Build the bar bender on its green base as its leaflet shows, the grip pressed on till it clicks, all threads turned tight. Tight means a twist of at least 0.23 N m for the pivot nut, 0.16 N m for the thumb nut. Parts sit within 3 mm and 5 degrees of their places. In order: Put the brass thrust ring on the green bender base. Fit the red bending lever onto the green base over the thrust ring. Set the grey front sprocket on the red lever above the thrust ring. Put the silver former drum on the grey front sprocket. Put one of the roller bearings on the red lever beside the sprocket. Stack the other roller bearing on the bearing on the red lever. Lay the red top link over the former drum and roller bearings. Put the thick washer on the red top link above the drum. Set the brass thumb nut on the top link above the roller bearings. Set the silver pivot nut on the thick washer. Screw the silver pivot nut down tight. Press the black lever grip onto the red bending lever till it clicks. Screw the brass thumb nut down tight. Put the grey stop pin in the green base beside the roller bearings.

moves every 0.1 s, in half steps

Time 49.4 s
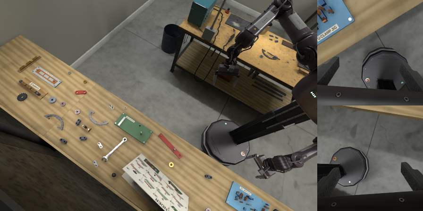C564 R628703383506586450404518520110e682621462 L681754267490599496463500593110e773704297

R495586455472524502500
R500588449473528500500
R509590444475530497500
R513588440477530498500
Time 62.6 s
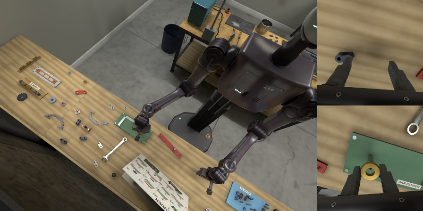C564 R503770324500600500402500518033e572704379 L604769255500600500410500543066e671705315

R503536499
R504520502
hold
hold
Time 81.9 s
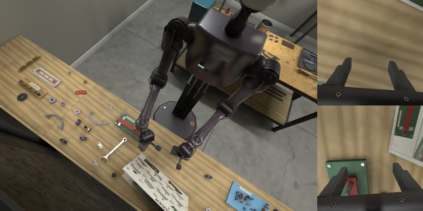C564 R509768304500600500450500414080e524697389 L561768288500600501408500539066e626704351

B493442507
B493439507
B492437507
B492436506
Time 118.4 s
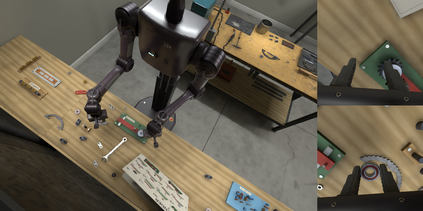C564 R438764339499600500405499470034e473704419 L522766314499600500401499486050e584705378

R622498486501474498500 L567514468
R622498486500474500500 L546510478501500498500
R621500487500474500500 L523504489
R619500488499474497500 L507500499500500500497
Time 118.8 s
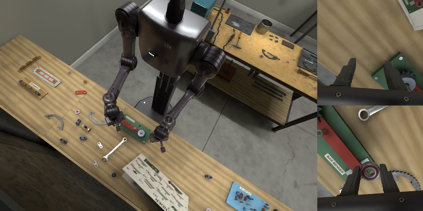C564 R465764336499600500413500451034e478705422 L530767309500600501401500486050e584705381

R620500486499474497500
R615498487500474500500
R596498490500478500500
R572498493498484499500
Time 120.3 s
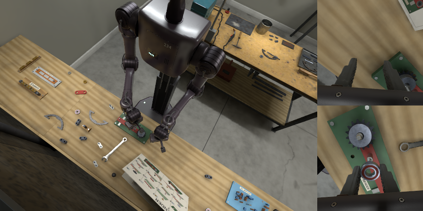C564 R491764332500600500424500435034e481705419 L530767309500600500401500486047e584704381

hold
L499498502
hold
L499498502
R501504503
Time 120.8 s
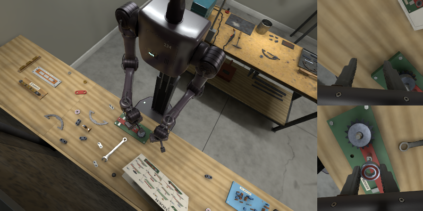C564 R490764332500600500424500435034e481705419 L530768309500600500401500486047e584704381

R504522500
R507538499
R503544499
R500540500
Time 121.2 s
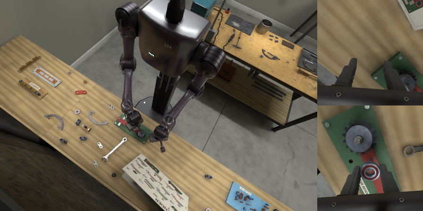C564 R491773332500600500424500435034e478705418 L530768309500600500401500486047e584705381

R499522502
hold
hold
hold
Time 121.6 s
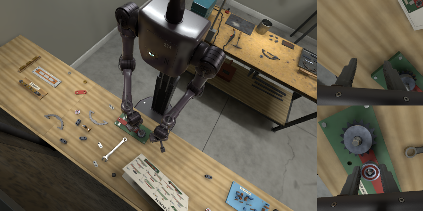C564 R491775332500600500424500435034e476704417 L530768309500600500401500486047e584704381

hold
R501498503
R504498502
hold
hold
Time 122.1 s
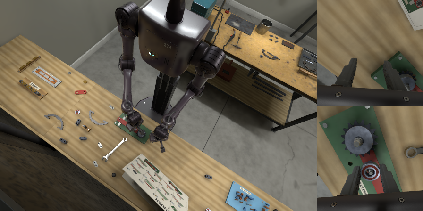C564 R492775332500600500424500435034e477704417 L530768309500600501401500486047e584705381

hold
R498502504
R496504503
R496506503
R499510502
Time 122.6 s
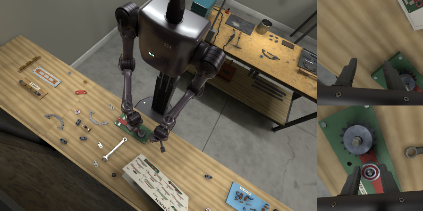C564 R491776332500600500424500435034e476704417 L530768309500600500401500486047e584705381

R501518503
R501524503
R501524503
R501522503
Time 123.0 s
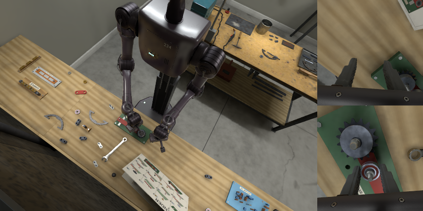C564 R491781332500600500424500435034e475704416 L530768309500600500401500486047e584705381

R501516503
R499508502498500499511
hold
hold
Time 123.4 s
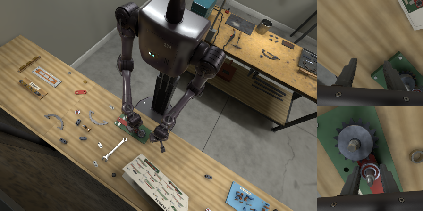C564 R491783332500600499424500435034e474704416 L530767309500600500401500486047e584704381

hold
hold
hold
hold
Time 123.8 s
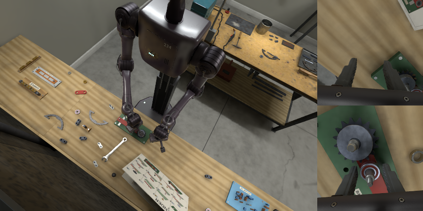C564 R491783332500600500424500435045e474704416 L530768309500600501401500486047e584705381

hold
R502464501
R499426502
R488404506499500502500
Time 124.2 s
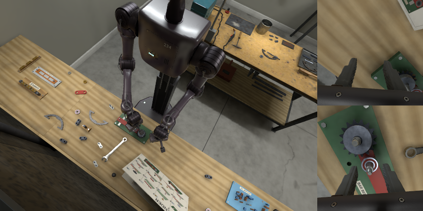C564 R491773332500600499424500435045e476704418 L530768309500600501401500486047e584704381

R467404513498500504500
R431438523
R400478532499502502503
R385498536500504500500
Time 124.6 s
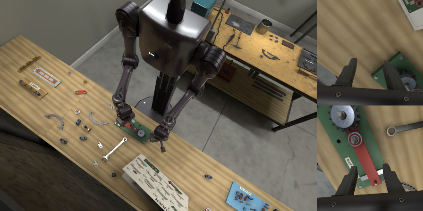C564 R474762337499600498423498436045e480705424 L530768309500600501401500486047e584705381

R383504537
R384506538502502501500
R385504536502504501500
R388504535
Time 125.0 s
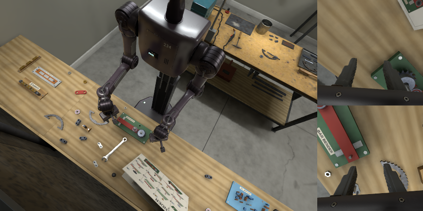C564 R449763345499600499422499438048e480706426 L530767309500600500401500486047e584705381

R388504535500502500500
R387506537
R386504534502504501500
R388504535
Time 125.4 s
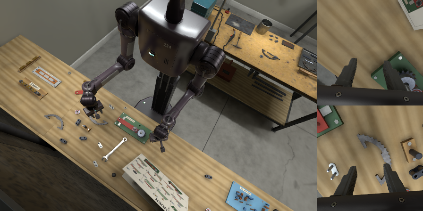C564 R423765352500600500421500439048e474705423 L530767309500600500401500486047e584705381

R388504535499504502503
R387504537
R387504537500502500500
R390508536502502501500
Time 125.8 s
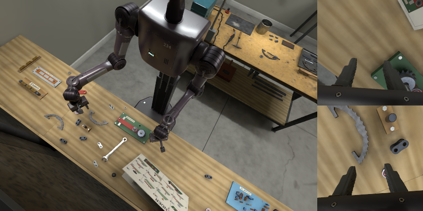C564 R398766360500600499420500441051e460702420 L530767309500600500401500486047e584704381

R396516532502504501500
R420542524
R450566516
R477566511
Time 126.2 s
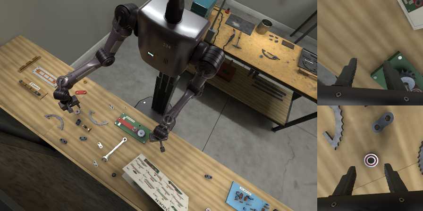C564 R382778365501600500419501442051e444695420 L529767310500600500401500486047e584704381

R496548505
R504526500
hold
hold
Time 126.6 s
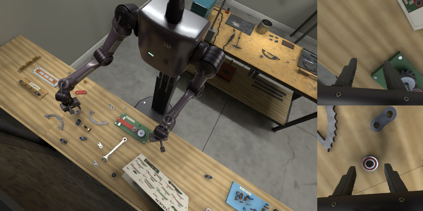C564 R382783365500600500419500442051e441693419 L530767309500600500401500486047e584704381

hold
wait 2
R504496500
R507496499
hold
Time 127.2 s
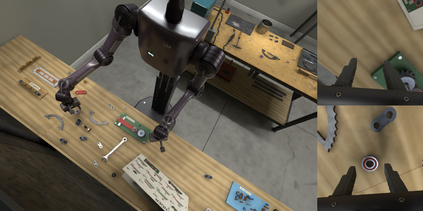C564 R382782364500600500419500442051e442694419 L529767309500600500401500486047e584704381

R504498502
hold
hold
R502516501
R502536501
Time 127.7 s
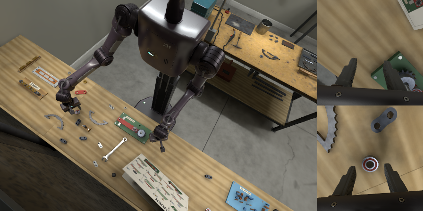C564 R382784364500600500419500442051e441693419 L530767310500600500401500486047e584704381

R501536503
R499526502500500500477
R502514501
hold
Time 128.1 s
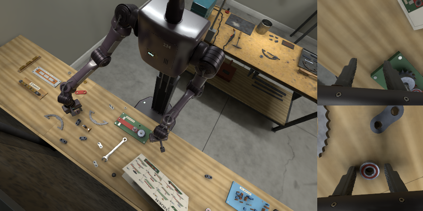C564 R382791365500600501419501442051e439691415 L529767309500600500401500486047e584704381

hold
hold
hold
hold
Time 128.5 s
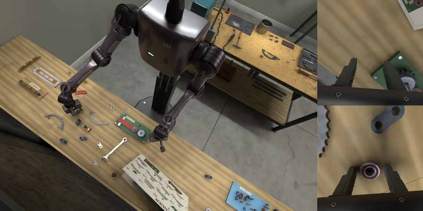C564 R382791365500600500419500442051e439691415 L530767310500600500401500486047e584704381

hold
hold
hold
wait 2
R504462500
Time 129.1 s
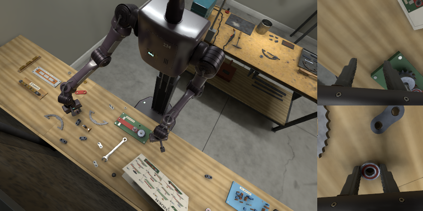C564 R382791365500600500419500442034e439691415 L529767310500600500401500486047e584704381

R505424498497500501500
R514400498
R530394497
R562412487
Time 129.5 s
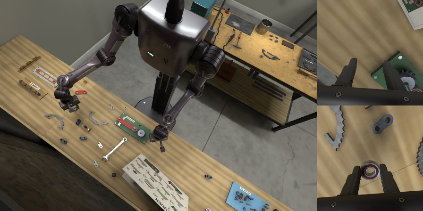C564 R385772364499600499419499442034e446696421 L529767310500600500401500486047e584704381

R591444477503498499500
R610472469
R618490468500498500500
R619498469500496500500
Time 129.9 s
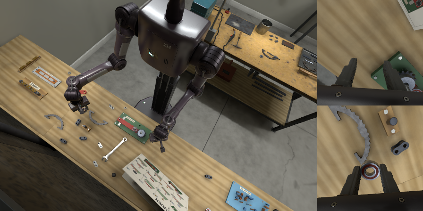C564 R407764357499600499419499441034e463703420 L530768309500600501401500486047e584704381

R618500468
R616500467499498497500
R616500467499498497500
R616498467500496500500
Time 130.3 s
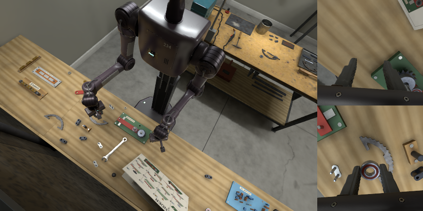C564 R432764350500600499421499439034e475705423 L530767309500600500401500486047e584704381

R616498467
R618498468
R617500469499498497500
R615500469498496499500
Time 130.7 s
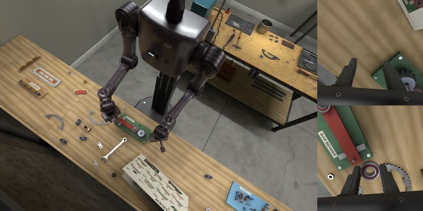C564 R458764342500600500422499438034e479705425 L530767309500600500401500486047e584705381

R613498468500496500500
R613498468
R609498468498498499500
R589500476
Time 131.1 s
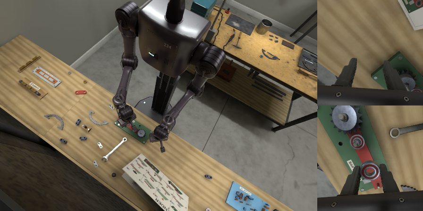C564 R482764335499600499423499436034e480705422 L530768309500600500401500486047e584705381

R568498484501498498500
R537498491501498498500
R512498497
hold
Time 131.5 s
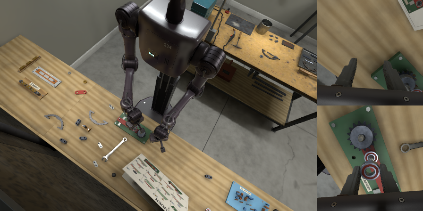C564 R492764332500600500424500435034e481705419 L530768309500600501401500486047e584705381

hold
hold
hold
R497500505
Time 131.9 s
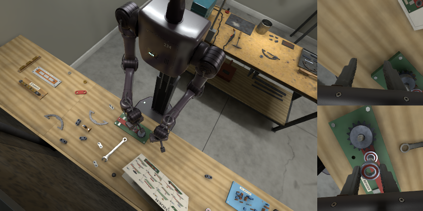C564 R492764332500600500424500435034e481705419 L530768309500600501401500486047e584705381

R496500505
hold
hold
hold
R501520503
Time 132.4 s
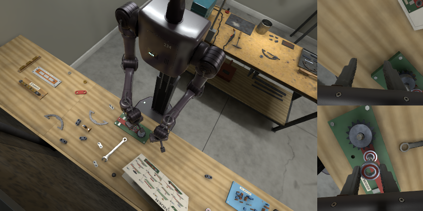C564 R491764332500600500424500435034e481705419 L530768309500600501401500486047e584705381

R499542502
R497548501
R499540502
R499520502
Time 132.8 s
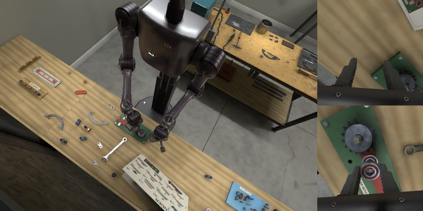C564 R491774332500600500424500435034e476704418 L530768309500600501401500486047e584705381

R501504503
hold
hold
R499502502
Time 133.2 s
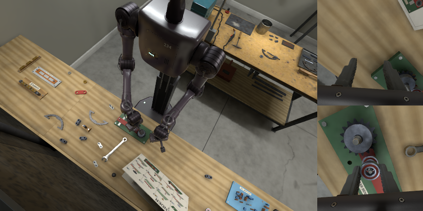C564 R491775332500600500424500435034e476704418 L530767309500600500401500486047e584704381

R499504502
R499506502
R501510503
R501518503
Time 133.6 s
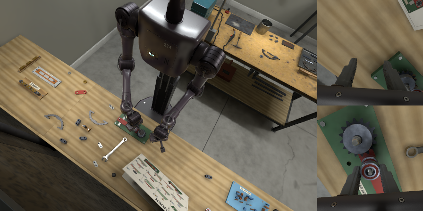C564 R491777332500600500424500435034e475704417 L530768309500600501401500486047e584705381

R501522503
R502516501
R501508503501500498511
hold
